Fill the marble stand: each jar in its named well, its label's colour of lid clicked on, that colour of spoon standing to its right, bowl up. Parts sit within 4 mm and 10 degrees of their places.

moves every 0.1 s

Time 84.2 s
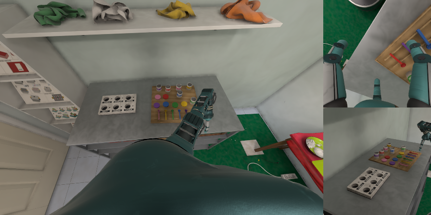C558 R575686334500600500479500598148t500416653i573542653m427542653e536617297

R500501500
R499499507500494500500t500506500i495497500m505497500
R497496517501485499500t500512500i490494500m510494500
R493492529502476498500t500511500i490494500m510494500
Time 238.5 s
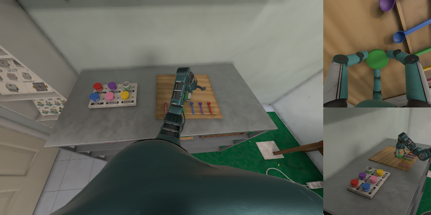C558 R545654370500600499416500445050t500467652i529517652m471517652e515622301

R473480516500490500500
R457486524500486500500
R449489527499484500500
R447490527500485501500
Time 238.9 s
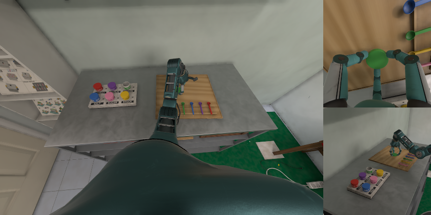C558 R529646379500600498429499430050t500467652i529517652m471517652e508617308

R446491525500485501500
R446492523500485500500
R445492520500485500500
R443492518501484501500
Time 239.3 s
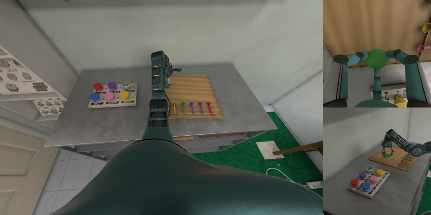C558 R504642389501600498446498416050t500467652i529517652m471517652e496609314

R442492515501484501500
R443493512500484500500
R442493509500484500500
R441493506501485501500
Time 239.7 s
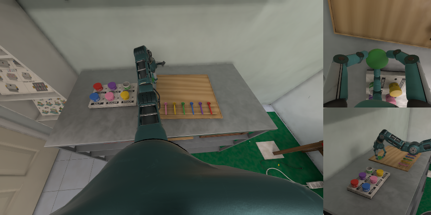C558 R478639394501600498469498405050t500467652i529517652m471517652e484601317

R441493502501485501500
R441494497500485500500
R442495493500487501500
R446496490499488503500
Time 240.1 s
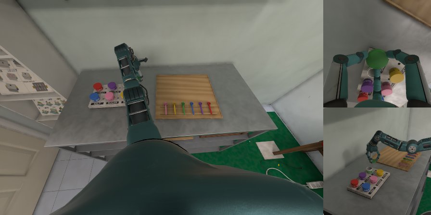C558 R452636393501600498491498400050t500467652i529517652m471517652e472594316

R454497490497489508500
R466500490495492511500
R482507494496496509500
R494514498497498505500
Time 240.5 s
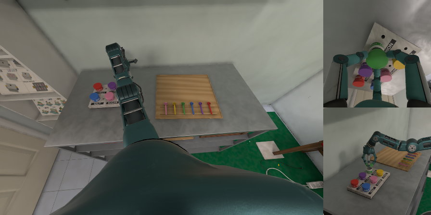C558 R437636389489599492504493400050t500467652i529517652m471517652e468590316

R500511500
R501504501500500501500
hold
hold
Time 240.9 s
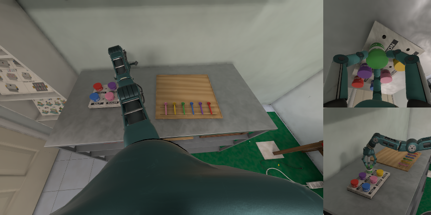C558 R436638389488599491504491400050t500467652i529517652m471517652e469591316

R501504500
R501508501
R500508501
R500506500501500501500
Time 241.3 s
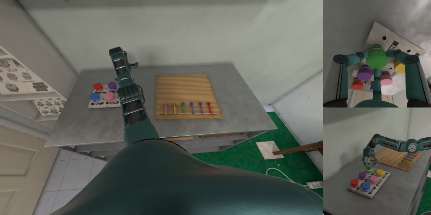C558 R437640389488599491504491400050t500467652i529517652m471517652e469591316

R498504498
R496503498500500499500
R496503498502500496500
R497503498504500494500
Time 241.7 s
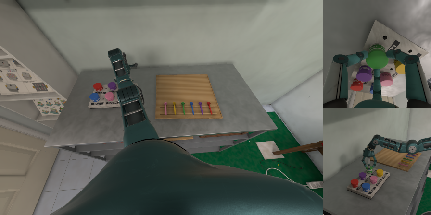C558 R436642388489599493504493400050t500467652i529517652m471517652e468593315

R498504498505500492500
R499503499506500491500
hold
R499502500501500498500
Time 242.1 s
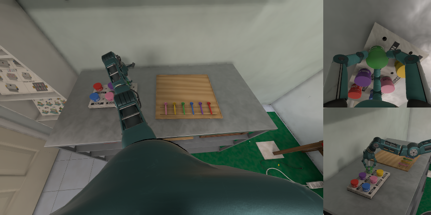C558 R435643388500600500504500400050t500467652i529517652m471517652e465596312

hold
hold
hold
R500496500
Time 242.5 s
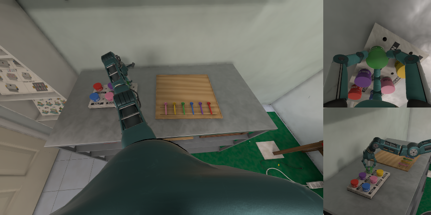C558 R435643388500600500504500400050t500467652i529517652m471517652e464596312

R500492500500500501500
R502493501498500504500
R504496502495500507500
R505497503494500508500
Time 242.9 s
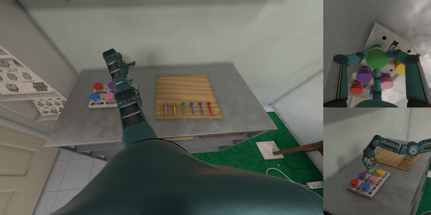C558 R436640389495600496504497400050t500467652i529517652m471517652e466594314

R504498503495500508500
R503499502497500505500
R501500500499500502500
hold
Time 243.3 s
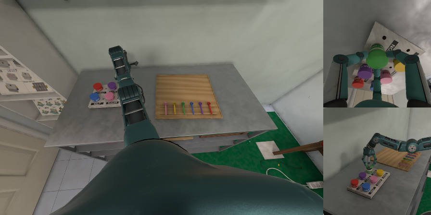C558 R437639389487599491504492400050t500467652i529517652m471517652e469591316

R500501500
hold
R500501500
R499503500499500500500
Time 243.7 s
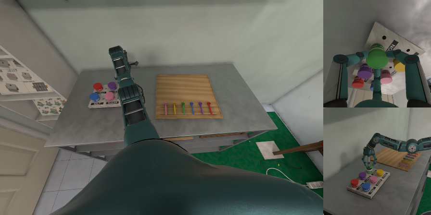C558 R437639389487599491504492400050t500467652i529517652m471517652e469592316

R499506500
R499506501
R499507500i478488490m523485489
R498504499
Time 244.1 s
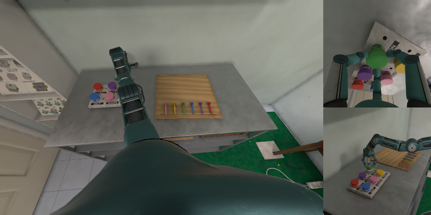C558 R436641389487599491504491400050t500467652i529517652m471517652e469590316

R496503497i478488490m523485489
R496503498502500497500i478489490m523485489
R497503499504500494500i478489491m523485489
R498503499505500492500i478489491m523485489
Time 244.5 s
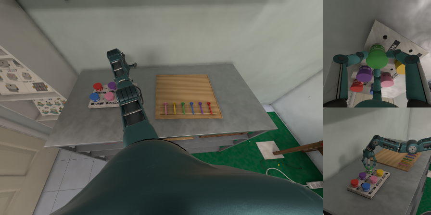C558 R435642388491599493504494400050t500467652i529517652m471517652e467592314

R499503499506500491500i478489491m523485489
R500503499i478489491m523485489
R499502499501500498500i478489491m523485489
Ri478489491m523485489
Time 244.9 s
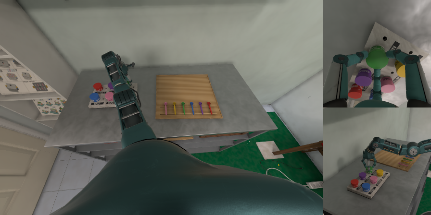C558 R435643388500600499504499400050t500467652i529517652m471517652e464595312

Ri478489491m523485489
Rt500518494i476488490m524484488
R500507500t500519493i475487489m525484487
R501512501i475487489m525484487
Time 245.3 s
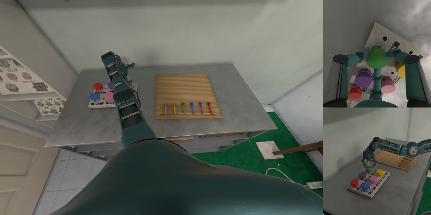C558 R435643388500600499504499400050t500467652i529517652m471517652e464595312

R501513500i475487489m525484487
R500514500i475487489m525484488
R500514500i475487489m525484488
R499511500i475487489m525484488
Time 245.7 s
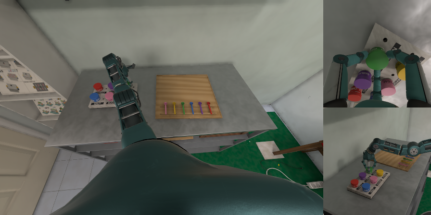C558 R435645389500600500504500400050t500467651i529517651m471517651e464595313

R499505500i475488490m525484489
R499498500i475488489m525484488
R499496500i475488489m525484488
R499494500i475488490m525484488
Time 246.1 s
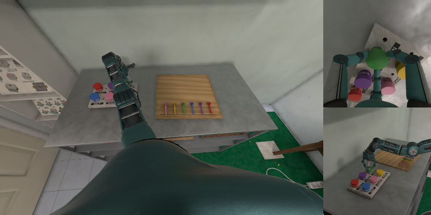C558 R435644388500600499504499400050t500467651i529517652m471517652e464595312

Ri475488490m525484488
Ri475488489m525484488
Ri475487489m525484488
Ri475487489m525484488
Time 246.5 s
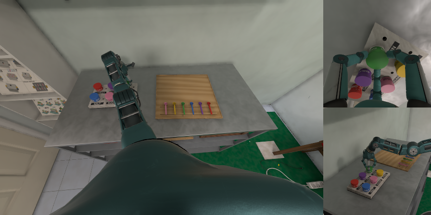C558 R435642388500600499504499400050t500467652i529517652m471517652e464595312

Ri475487489m525484488
R500504500i475487489m525484488
R500506500t500514496i481490493m519487492
Rt500505499i493497498m507496498
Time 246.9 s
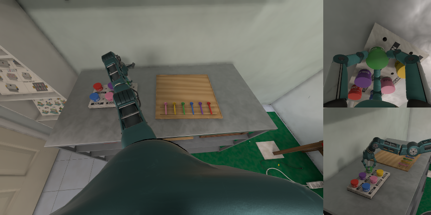C558 R435643388500600499504499400050t500467652i529517652m471517652e464595312

Rt500499500i501500500m499500500
hold
R500501500t500499500i501501500m499501500
Rt500498500i501501500m499501500
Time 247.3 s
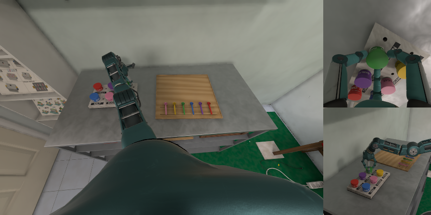C558 R435644388500600499504499400055t500465652i531518652m468518652e464595312

Rt500494500i505503500m495503500
Rt500493500i506503500m494503500
hold
Rm498501500
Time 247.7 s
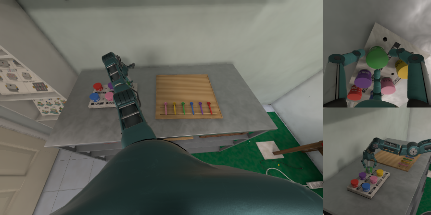C558 R435644388500600499504499400068t500458652i537521652m463521652e464595312

hold
hold
R500494500
R500488500
R500491500
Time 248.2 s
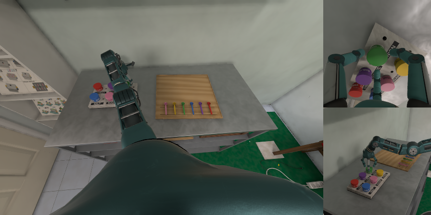C558 R435640388500600499504499400068t500458652i537521652m463521652e464594312

hold
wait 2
Rt500497501i502501501m498501501
Rt500487503i510506503m489506503
Rt500477503i523513503m477513503
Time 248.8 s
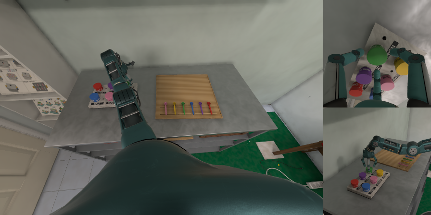C558 R435640388500600499504499400076t500453654i540523653m460523654e464594313

Rt500469500i527515500m473516500
Rt500472498i526515497m475515497
Ri516509497
hold
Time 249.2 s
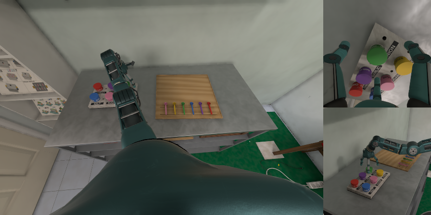C558 R435640388500600499504499400146t500418653i571541653m430541653e464594313

Rt500497499
hold
hold
R514496498497503499500t500510500i495497500m505497500
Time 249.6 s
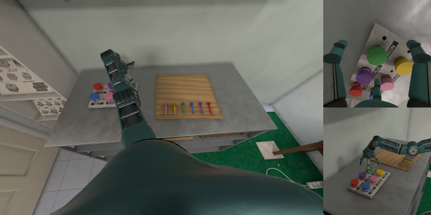C558 R435640388500600499504499400148t500415652i573542653m428542653e464594313

R530491495495507499500t500513500i490494500m510494500
R544491492493510498500t500511500i490494500m510494500
R554495490491512497500t500507499i491495499m509495499
R559498489491513496500t500505500i491495500m509495500
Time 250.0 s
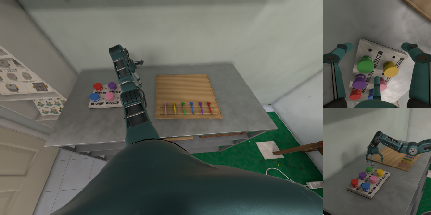C558 R453636385502599489489489401124t500430653i561535653m439535653e472597315

R560501487492513495500t500504500i491495500m510494500
R560504486492512495500t500506500i490494500m511494500
R560504487493512496500t500507500i490494500m510494500
R560505486493512496500t500508500i490494500m510494500
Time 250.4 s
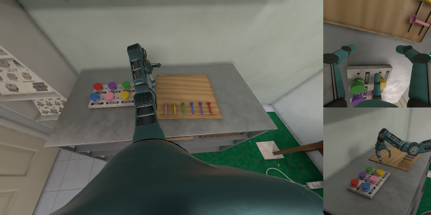C558 R480637379505597477470480407101t500437653i550529653m451528652e484602316

R560505486494512495500t500508500i490494500m510494500
R560506485494512495500t500508500i490494497m510494496
R559505485494511496500t500508500i490494492m510494491
R559505484495511496500t500508500i490494488m510494486
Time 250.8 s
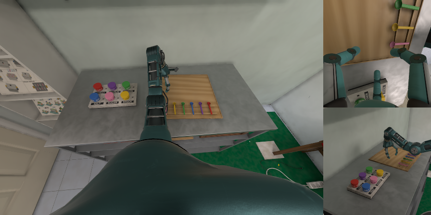C558 R506639372506594468452474416074t500447653i537521649m465520649e497606315

R559505484495511496500t500511497i489494487m510494488
R559505483495511496500t500512493i490494492m509495493
R559505483496511495500t500512489i497498496m503498497
R559506483497512495500t500512487i498499498m503498499
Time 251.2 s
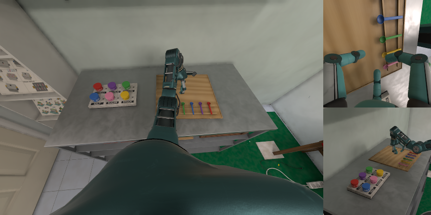C558 R533640365505592461437472427047t500462646i525514637m475514637e510607314

R558505482497512496500t500511491i498499499
R557504481497511495500t500508496i499500500m501500500
R555505482497511495500t500498504i495497498m505497498
R549505484497512495500t500493503i499499500m501500500
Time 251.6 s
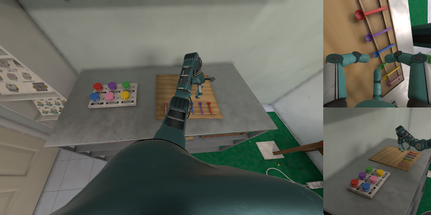C558 R558642357503590456423474442038t500471638i524514636m477513636e523605312

R539506486498511495500t500499498
R523511492499508496500t500504496
R509515497499504498500
R501511500500501499500t500503499
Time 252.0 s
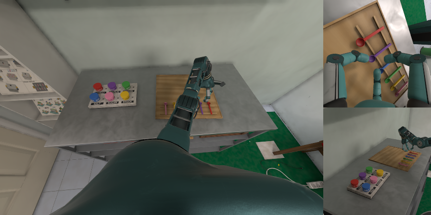C558 R569647353501588453415476453037t500471637i523513636m477513636e528602311

Rt500502500
Rt500502500
hold
R500502499
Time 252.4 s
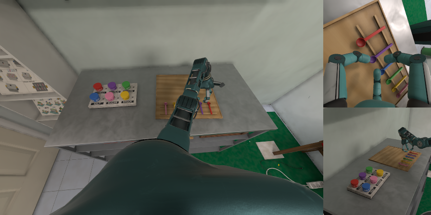C558 R570647353502588453415477452036t500474637i523513636m477513636e528603311

R498508495500501500500
R496514491500502501500
R497517493500502501500
R499517498
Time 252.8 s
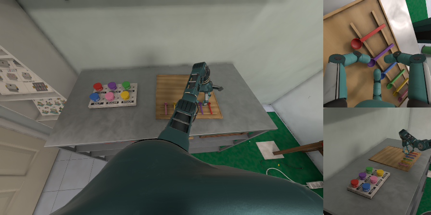C558 R568653350500588453414476454036t500474637i523513636m477513636e528607309

R500514500
R500511500t500502500i498499500m502499500
R500507500t500508500i493496500m507496500
R500504500t500506500i494497500m506497500
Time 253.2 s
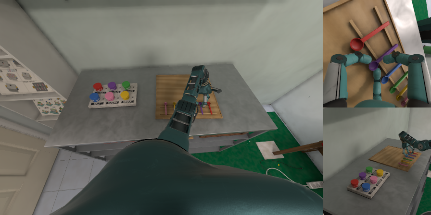C558 R568657350500588453414476455027t500478637i519511636m481511637e528608308

R500502501500500500500t500502498i497498498m503498498
Rt500501498i498499498m503498497
hold
Rt500503499i497499499m504498499
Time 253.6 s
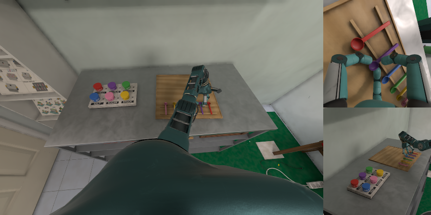C558 R568657350500588453414476455024t500479636i516509635m482510635e528607309

hold
Rt500503499
Rt500504499
Ri499499500
